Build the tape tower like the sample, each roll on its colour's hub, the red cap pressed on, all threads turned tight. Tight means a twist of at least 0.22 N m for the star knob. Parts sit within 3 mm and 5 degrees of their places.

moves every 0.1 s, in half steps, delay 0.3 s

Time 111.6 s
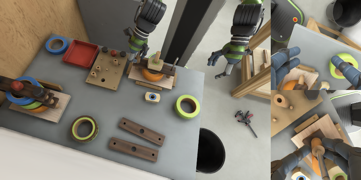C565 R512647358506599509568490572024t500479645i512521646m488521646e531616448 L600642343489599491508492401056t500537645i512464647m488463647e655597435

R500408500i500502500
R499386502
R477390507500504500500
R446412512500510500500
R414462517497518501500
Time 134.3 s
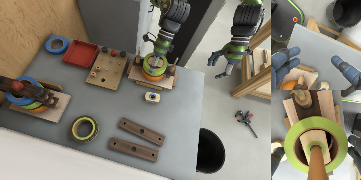C565 R533646353497600502539499592120t500431645i512568647m488568647e532616450 L601642343489599491509492401056t500537645i512464647m488463647e654597435

R498392499 L416520434502510496500
R479394503500504500500 L401524420504514497500
R441424512498514499500 L392526416504516495500
R402466525498524499500 L388528414504520495500
R377502530496536498500 L385526415504522495500
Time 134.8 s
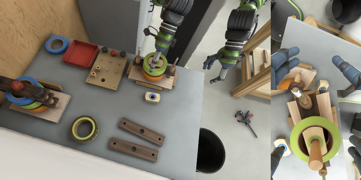C565 R533633353497600502539500592120t500431646i512568647m488568647e532615444 L591645335490599492505493400060t500539646i512462647m488463647e648607420

R372522532496542498500 L388526414503522495500
R377530530496546498500 L388526414503522495500
R384532529496548500500 L391526413503524495500
R387532528496548500500 L389526412503524495500
R388532527495548502500 L389526412503524495500
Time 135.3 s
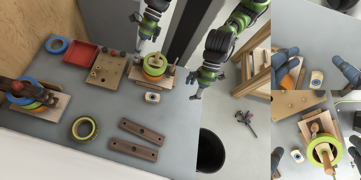C565 R513629358499600500557500582120t500431646i512568647m488568647e531616447 L567651317493600497490497401060t500539646i512462647m488463647e628615396

R385532528495548502500 L389526412503522495500
R384532529495546502500 L390526415502522496500
R384532529495544502500 L390526415502520496500
R392530527496536503500 L393526416502518496500
R407524523497528501500 L402524423500514496500
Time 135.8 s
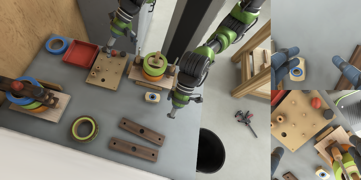C565 R488636363499600497582502557120t500431646i512568647m488568647e530616449 L544657298498600501473500404060t500539646i512462647m488463647e608614374

R432518517499518502500 L415520431499512497500
R462510511499510502500 L433516446498508499500
L452510462499506502500
R498500504
L490500493
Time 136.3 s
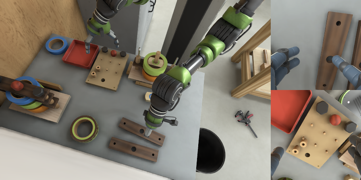C565 R468641368499600495593503538120t500431646i512568647m488568647e528616447 L523663282501600502462503407060t500539646i512462647m488463647e589604357

hold
hold
R502498501
hold
hold
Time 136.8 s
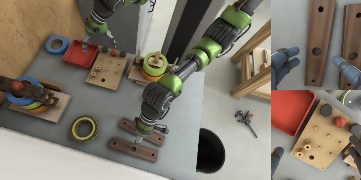C565 R467642368498600495593504537120t500431646i512568647m488568647e528616447 L518664278501600502460502408060t500539646i512462647m488463647e586601354

hold
R504498502
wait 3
L502508501
L503518499
L503526499
L503528499
L502528501
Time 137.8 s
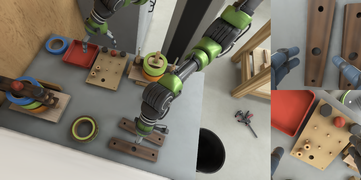C565 R468642368498600495593504537120t500431646i512568647m488568647e528616447 L518665278501600502460502408060t500539646i512462647m488463647e586601354

L502524501
hold
hold
hold
hold
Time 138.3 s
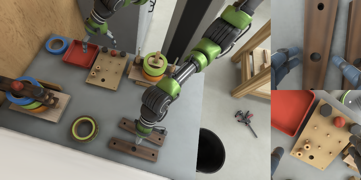C565 R467642368498600495593504537120t500431646i512568647m488568647e528616447 L518671277501600502460502408060t500539646i512462647m488463647e586601353

L501500503t500495500i500505500m500505500
L501502503
Lt500495500i500505500m500505500
L502500501t500495500i500505500m500505500
L502500501501500498500t500494500i500506500m500506500
Lm500506500
Lt500494500i500506500m500506500
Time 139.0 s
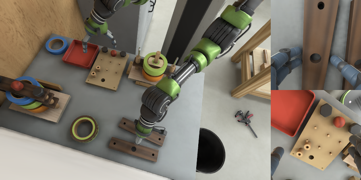C565 R468642368498600495593504537120t500431646i512568647m488568647e528616447 L518671278501600502460502408051t500535646i512466647m488467647e586601353

Lt500494499i500504499m500504499
L503500504500500500500t500483495i500512497m500512497
Lt500473490i500520494m500520494
Lt500471489i500522493m500522493
L501494503t500471489i500523492m500524492
L502470505
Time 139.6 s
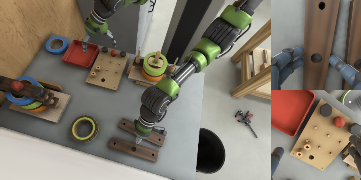C565 R467642368498600495593504537120t500431646i512568647m488568647e528616447 L518671277501600502461502408043t500531646i512471647m488471647e585601353

L502440510t500473490
L506412525
L510398545500498500500
L514396569500496500500
L517402586500494500500
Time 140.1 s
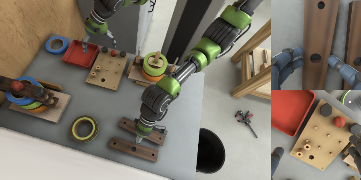C565 R467642368498600495593504537120t500431646i512568647m488568647e528616447 L518666278501600502461502408041t500530645i512471647m488471647e587602355

L519414600500494500500
L522424608501492498500
L523434615501492498500
L523440619501492498500
L524446622501492498500
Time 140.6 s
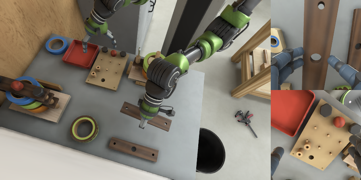C565 R468642368498600495593504537120t500431646i512568647m488568647e528616447 L521646294501600501463501407041t500530645i512471647m488471647e593608365

L524448622502492501500
L524448622502490501500
L522448621502492501500
L522452617501492498500
L520456607
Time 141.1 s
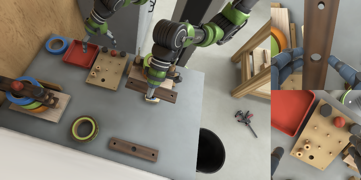C565 R467642368498600495593504537120t500431646i512568647m488568647e528616447 L526634318501600501469501405041t500530645i512471647m488471647e600612376

L517462590501496498500
L514468573
L511480547
L506490525
hold
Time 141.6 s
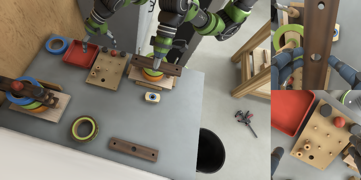C565 R467642368498600495593504537120t500431646i512568647m488568647e528616447 L530625340501600501473501404041t500530645i512471647m488471647e604614383

R502498501
hold
L502498501500498500500
hold
hold
hold
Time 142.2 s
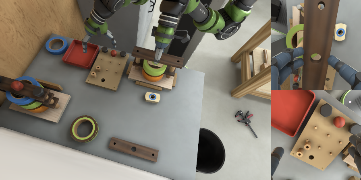C565 R467642368498600495593504537120t500431646i512568647m488568647e528616447 L531623345501600502473502404041t500530645i512471647m488471647e604614383

L505498513502500501500
L510498527
L514500540504502502500
L514500544
L514504540
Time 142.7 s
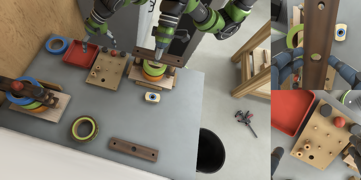C565 R467642368498600495593504537120t500431646i512568647m488568647e528616447 L531623346501600502474503403041t500530645i512471647m488471647e604614383

L510510531
L507510519
hold
L503500504
hold
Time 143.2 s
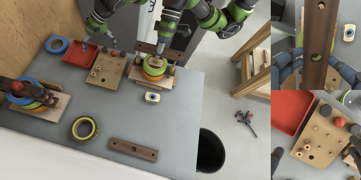C565 R467642368498600495593504537120t500431646i512568647m488568647e528616447 L533624353501600503473503404041t500530645i512471647m488471647e608615386

hold
L502500501
L502506501
L502510501
L502514501
L502514501
L502514501
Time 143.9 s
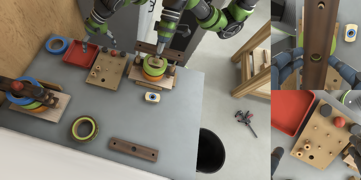C565 R467642368498600495593504537120t500431646i512568647m488568647e528616447 L533626354501600504473504404041t500530645i512471647m488471647e609615386

L502514501
L504514502
L502512501
L502512501
L502510501
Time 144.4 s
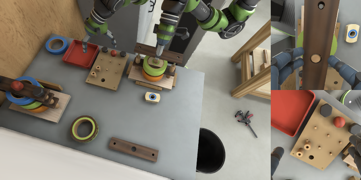C565 R467642368498600495593504537120t500431646i512568647m488568647e528616447 L533629354501600504473504404041t500530645i512471647m488471647e611615386

L502498501
hold
hold
hold
hold
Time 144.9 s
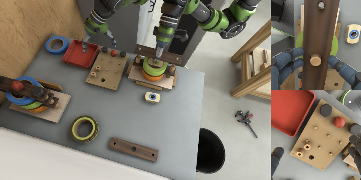C565 R467642368498600495593504537120t500431646i512568647m488568647e528616447 L533630354501600504473504404041t500530645i512471647m488471647e611615386

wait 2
L502496501
L502494501
hold
L504494502
L504498500502500501500
L506500501
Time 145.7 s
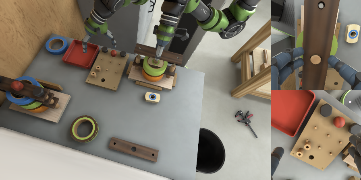C565 R467642368498600495593504537120t500431646i512568647m488568647e528616447 L533629354500600503473503404041t500530645i512471647m488471647e611615386

L506506501
L506508501
L504512500
L504512500t500473491m500525491
L504498500
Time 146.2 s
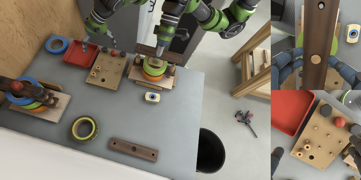C565 R467642368498600495593504537120t500431646i512568647m488568647e528616447 L534629354500600504473504404041t500530645i512471646m488471647e612615386

hold
hold
hold
hold
hold
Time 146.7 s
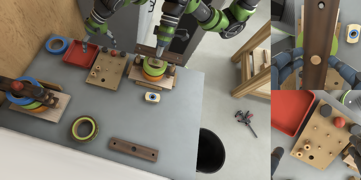C565 R467642368498600495593504537120t500431646i512568647m488568647e528616447 L533629354500600504473504404041t500530645i512471646m488471647e611615386

hold
L506496501
hold
L506494501
L506496501
L509498500497500501500
L509504500
L509508500
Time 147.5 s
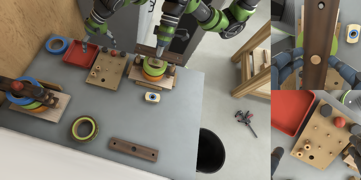C565 R467642368498600495593504537120t500431646i512568647m488568647e528616447 L534629354500600504473504404041t500530645i512471646m488471647e611615386

L509510500
L509514500
L504498500500500500500
L507498499
hold
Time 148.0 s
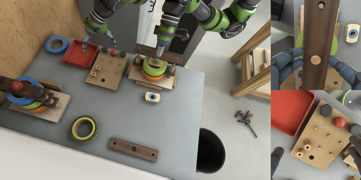C565 R467642368498600495593504537120t500431646i512568647m488568647e528616447 L534630354499600503473503404041t500530645i512471646m488471646e613615387

hold
hold
hold
L507500499501500498500
L509498500
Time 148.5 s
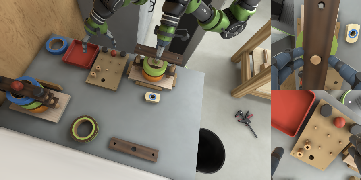C565 R467642368498600495593504537120t500431646i512568647m488568647e528616447 L534629354499600503473503404041t500530645i512471646m488471646e612615387

L509496500
L509496500500498500500
L509498500
L509502500
L509506500
L509510500
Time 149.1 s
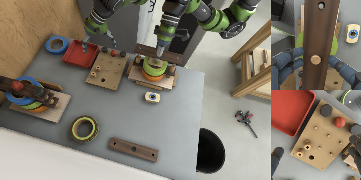C565 R467642368498600495593504537120t500431646i512568647m488568647e528616447 L534629353499600504474503404041t500530645i512471646m488471646e612615387

L509512500
L506498501500500500500
hold
hold
L507498499
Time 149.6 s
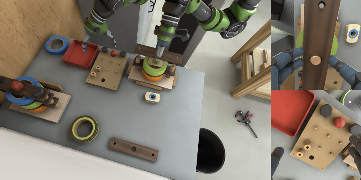C565 R467642368498600495593504537120t500431646i512568647m488568647e528616447 L534630354499600503474503404041t500530645i512471646m488471646e613615387

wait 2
L509498500
L509496500
hold
L510496498
L510498498
L510502498
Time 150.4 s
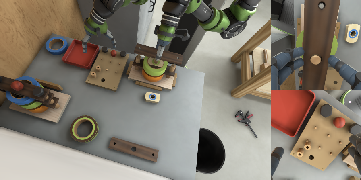C565 R467642368498600495593504537120t500431646i512568647m488568647e528616447 L534629353499600504473503404041t500530645i512471646m488471646e613615387

L509508500
L509512500
L504498500500500500500
L507496499
hold
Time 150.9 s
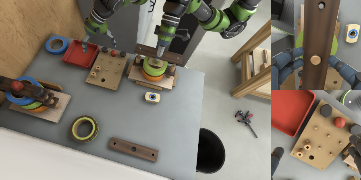C565 R467642368498600495593504537120t500431646i512568647m488568647e528616447 L534630353498600503473503404041t500530645i512471646m488471646e613615387

hold
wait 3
L510498498
L512496499
hold
L509494500
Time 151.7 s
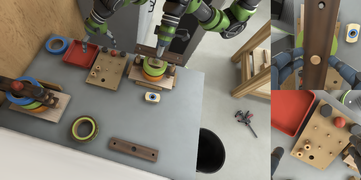C565 R467642368498600495593504537120t500431646i512568647m488568647e528616447 L534629353498600504473503404041t500530645i512471646m488471646e613615387

L508498502
L508504502
L508508502
L508512502
L506498501500500500500
hold
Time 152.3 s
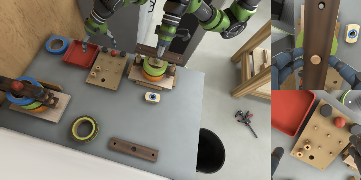C565 R467642368498600495593504537120t500431646i512568647m488568647e528616447 L534629353498600504473503404041t500530645i512471646m488471646e613615387

hold
hold
hold
hold
L509498500
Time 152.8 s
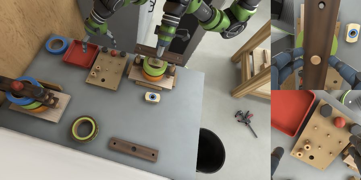C565 R467642368498600495593504537120t500431646i512568647m488568647e528616447 L534629353498600504473503404041t500530645i512471646m488471646e613615387

L508498502
L506496501499498497500
L504498502
L502498501
L504500502500500500500
L504500502
L504504502
L504506502
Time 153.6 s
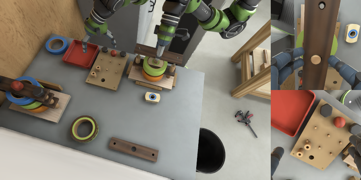C565 R467642368498600495593504537120t500431646i512568647m488568647e528616447 L534629354499600503474503403041t500530645i512471646m488471646e612615387

L504510502
L504510502
hold
L502498501
hold
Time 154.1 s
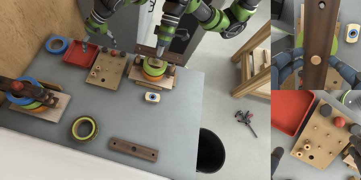C565 R467642368498600495593504537120t500431646i512568647m488568647e528616447 L534630354498600503474502403041t500530645i512471646m488472646e613615387

hold
L504500502
hold
hold
hold
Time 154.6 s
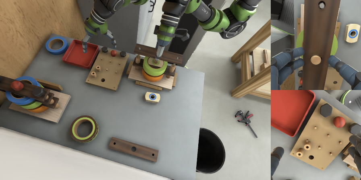C565 R467642368498600495593504537120t500431646i512568647m488568647e528616446 L534629354498600503474503403041t500530645i512471646m488472646e612615387

hold
hold
L501500503
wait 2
L501502503
L501504503
L502506501
L502508501
L502508501
L502506501
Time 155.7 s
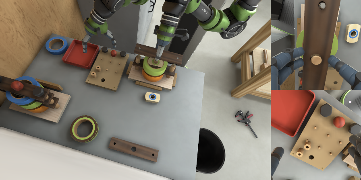C565 R467642368498600495593504537120t500431646i512568647m488568647e528616447 L533630354499600503474503404041t500530645i512472646m488472646e613615387

hold
L502500501
hold
hold
L502516501
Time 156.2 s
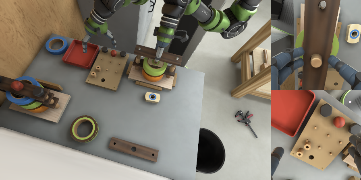C565 R467642368498600495593504537120t500431646i512568647m488568647e528616447 L533632354499600503474503404041t500530645i512472646m488472646e613615387

L502532501
L502544501
L502542501
L503534504
L501526503
L501518503
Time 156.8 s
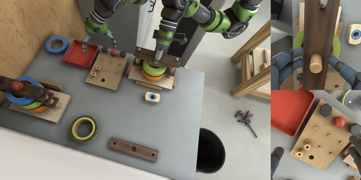C565 R467642368498600495593504537120t500431646i512568647m488568647e528616447 L533637354499600503474503403041t500530645i512471646m488472646e616616388

L502512501i500522494
hold
hold
L502500501
hold
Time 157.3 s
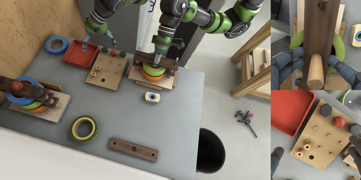C565 R467642368498600495593504537120t500431646i512568647m488568647e528616447 L533642354498600503474503404041t500530645i512471646m488472646e618616388

L502500501
hold
Lt500486497i500511498m500513497
L502498501t500501500i500501500m500501500
Lt500502500i500499500m500499500
L502498501t500502500i500497500m500497500
Lt500503500i500496500m500496500
Lt500505500i500494500m500494500
hold
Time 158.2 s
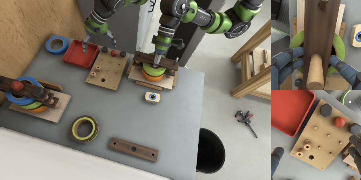C565 R467642368498600495593504537120t500431646i512568647m488568647e528616447 L533642354498600503474503403046t500533645i512469646m488470647e618616388

Lt500503500
L501494503
L501468503
L502436501
L501400494
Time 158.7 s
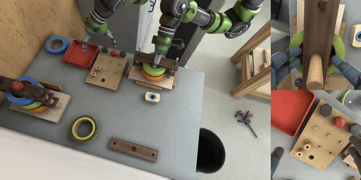C565 R467642368498600495593504537120t500431646i512568647m488568647e528616447 L533642354498600503474503403056t500538645i512464646m488464647e618616388

L501386478
L500402445
L500436407501498498500
L499482380499494497500
L499520371499492497500
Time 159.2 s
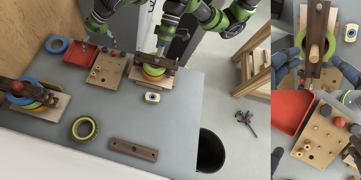C565 R467642368498600495593504537120t500431646i512568647m488568647e528616447 L533624351498600503474503404056t500538645i512464646m488464647e609615385

L500560383499492497500
L500590401498492499500
L500618429498492499500
L502632450498492499500
L501634470498492499500
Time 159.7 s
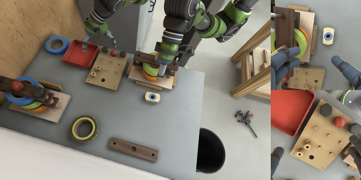C565 R467642368498600495593504537120t500431646i512568647m488568647e528616447 L532628326500600504479504402056t500538645i512464646m488464647e603613378

L501628483
L501612494
L503592499
L502558501
L502528501
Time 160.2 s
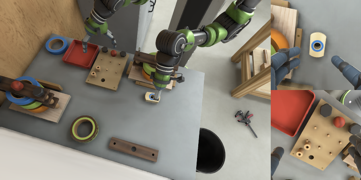C565 R467642368498600495593504537120t500431646i512568647m488568647e528616447 L532655319501600504483504401056t500538645i512464646m488464647e607614379

hold
hold
hold
hold
hold
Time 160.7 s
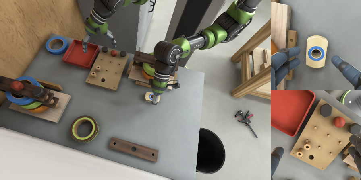C565 R467642368498600495593504537120t500431646i512568647m488568647e528616447 L532662318500600503483503401056t500538645i512464646m488464647e608614380

hold
L499498502
hold
hold
L502498501
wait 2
L502508501
L500520500
L500530500498500499500
L500532500
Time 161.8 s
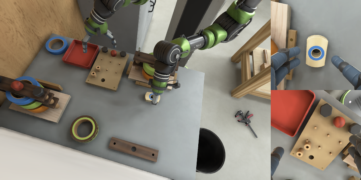C565 R467642368498600495593504537120t500431646i512568647m488568647e528616447 L532662318500600503483503401056t500538645i512464646m488464647e608614380

L502530501
L502526501
hold
L502508501
hold
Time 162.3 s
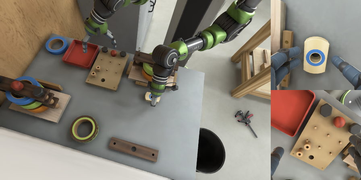C565 R467642368498600495593504537120t500431646i512568647m488568647e528616447 L532669318501600502483502401056t500538645i512464646m488464647e608614380

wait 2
Lt500496500i500504500m500504500
L502500501t500495500i500505500m500505500
Lm500505500
Lt500495500i500505500m500505500
Lt500495500i500505500m500505500
